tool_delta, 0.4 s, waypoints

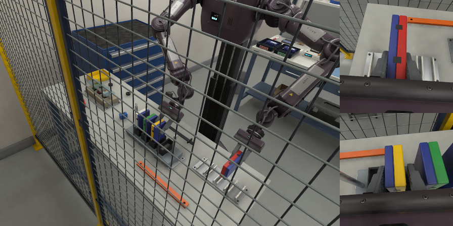R 10 684 743, -53 64 -55, -72 0 70, 40. L 324 676 577, -53 64 -55, -72 0 69, 28. Base. Camera 1651, 6 62 78, 100 -9 0

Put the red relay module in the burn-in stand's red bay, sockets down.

R528500438500499502500 L500500500500500500488 B500500500
